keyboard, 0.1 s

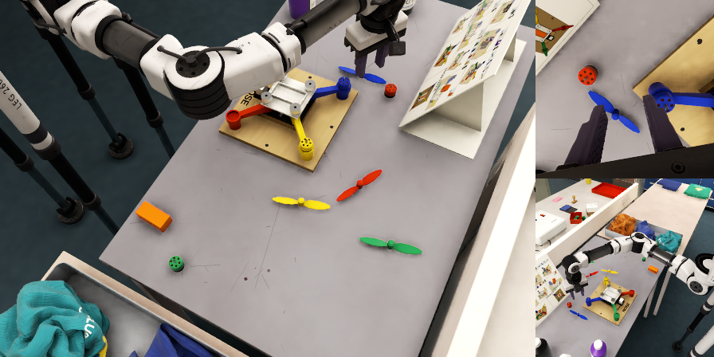R 156 795 702, 0 100 1, -87 0 -50, 39. Base. Camera 896, -6 87 49, 100 7 0

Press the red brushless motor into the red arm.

> d14 f9 w1
